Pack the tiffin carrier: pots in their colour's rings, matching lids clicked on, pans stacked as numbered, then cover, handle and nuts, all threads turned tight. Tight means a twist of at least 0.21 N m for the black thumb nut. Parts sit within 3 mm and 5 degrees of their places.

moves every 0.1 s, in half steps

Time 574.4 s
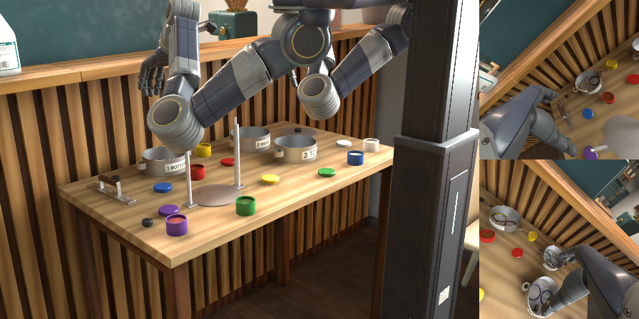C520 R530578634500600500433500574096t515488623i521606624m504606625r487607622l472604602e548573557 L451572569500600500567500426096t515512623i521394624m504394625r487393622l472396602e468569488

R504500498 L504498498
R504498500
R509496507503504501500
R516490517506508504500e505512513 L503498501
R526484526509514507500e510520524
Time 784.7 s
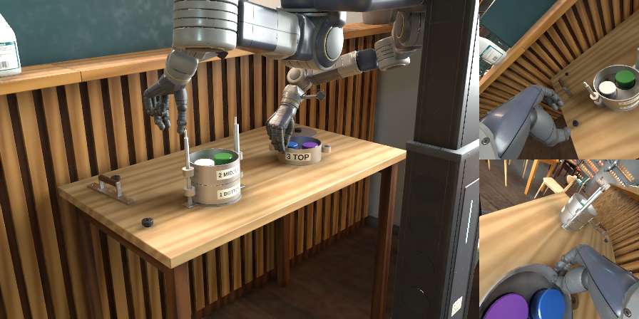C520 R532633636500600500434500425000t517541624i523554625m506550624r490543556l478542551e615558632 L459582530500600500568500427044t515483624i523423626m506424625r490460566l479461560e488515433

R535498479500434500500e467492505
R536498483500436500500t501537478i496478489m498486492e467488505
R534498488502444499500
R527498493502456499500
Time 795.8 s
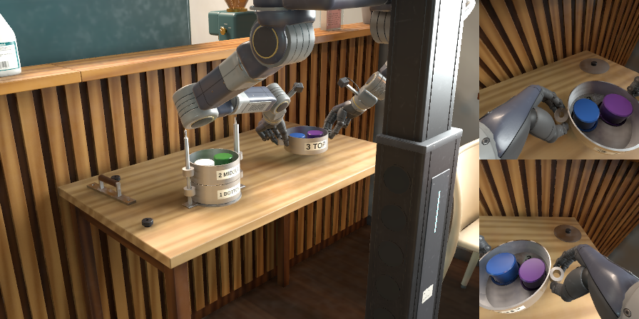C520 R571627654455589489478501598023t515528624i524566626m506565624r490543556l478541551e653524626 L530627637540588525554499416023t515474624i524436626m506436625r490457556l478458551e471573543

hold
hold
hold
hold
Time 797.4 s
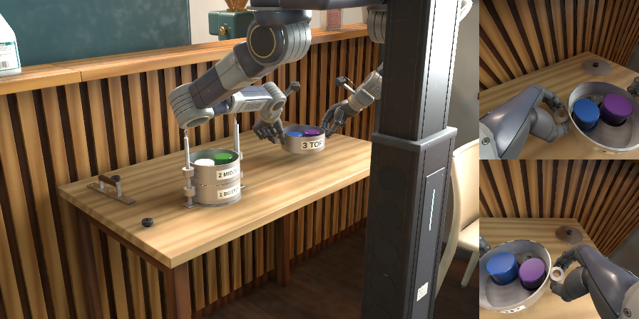C520 R570626653454588490478500598023t515528624i524566626m506565624r490543556l478541551e652525627 L529626636540588525554499416023t515474624i524435626m506436625r490457556l478458551e469573542

R488494486e496502506 L488496486
R487494484e496502506 L487496484
R487494484e494504507 L487494484t503482494i499511496m500507497
R487494484e494504507 L487492484
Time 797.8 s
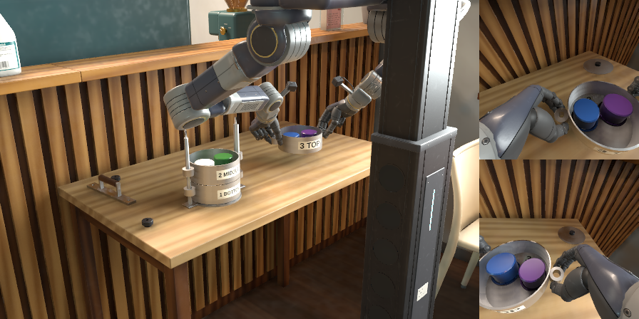C520 R567625650454588490478500598023t515528624i524566626m506565624r490543556l478541551e651526628 L526625633540588525554499416023t515474624i524435626m506436625r490457556l478458551e467573539

R486494482e496504506 L486494482t503480494m500508497
R486494482e494506507 L486494482t504476493i498513496m500509497
R487492484e492504507 L487494484t504473491i497514495m500510496
R487494484e492506507 L487494484
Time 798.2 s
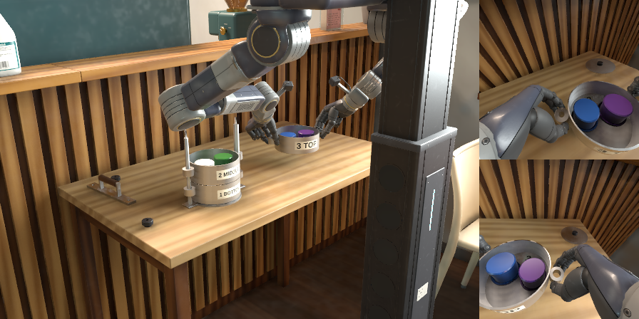C520 R564624647454588490478500598023t515528624i524566626m506565624r490543556l478541551e650527629 L523624630540588525554500416022t516473624i524435625m506436625r490457556l478458551e464573535

R486494482e492506507 L486494482t504475492
R486494482e491504510 L486494482t504476492i498514496
R487494484e491506510 L487494484t504477493i499513496m500509497e496496491
R487494484e490508508 L485494484t503478493i499512496m500508497e490496485
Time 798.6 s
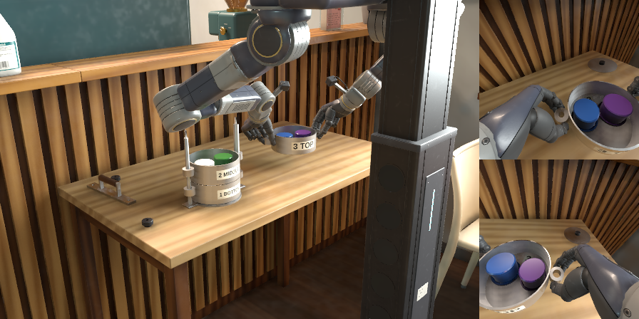C520 R562624644454588490478500598023t515528624i524566626m506565624r490543556l478541551e648528631 L520624627540588525554499416023t515474624i523435625m506436625r490457556l478458551e462572531

R486494482e490508508 L486494482t503479494e489496483
R484492483e489508511 L486492482t503481494i498511496m499507497e489494483
R486494482 L486494482i498511497e491494484
R487494484 L487494484t503481495e491496484
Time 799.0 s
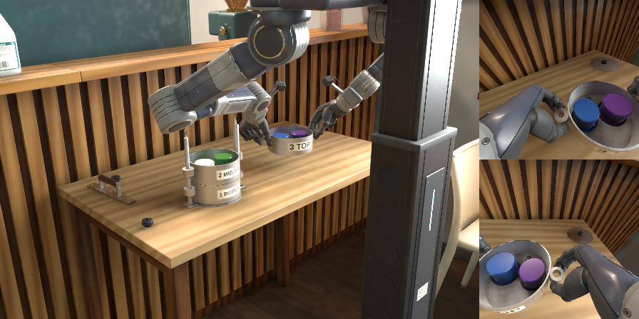C520 R559623641454588490478500598023t515528624i524566626m506565624r490543556l478541551e647530633 L517623624540588525554499416023t516474624i524435625m506436625r490457556l478458551e460571527

R487494484 L487494484t503479493i498512496m500508497e491494484
R486494482 L486496482t503478493i498513496m500509497e490492485
R486494482 L486494482
R487494484 L487494484t504477493
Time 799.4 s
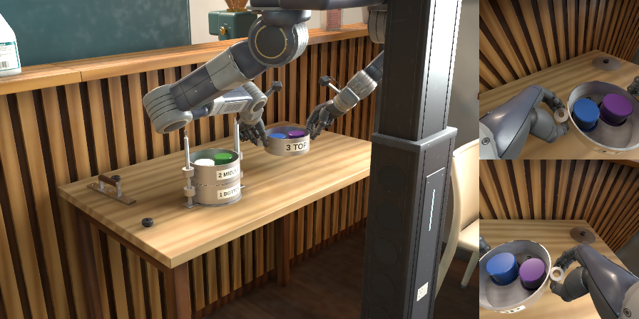C520 R555622637454588490478500598023t515528624i524566626m506565624r490543556l478541551e644532635 L514622620540588525554499416023t515474624i523435626m506436625r490457556l478458551e458570523

R485492484e480504515 L485494484
R486494482e484504515 L487494484
R486494482501500502500e487512510 L486494482t503479494m500508497e496498491
R486494482e487514510 L486494482e492494481
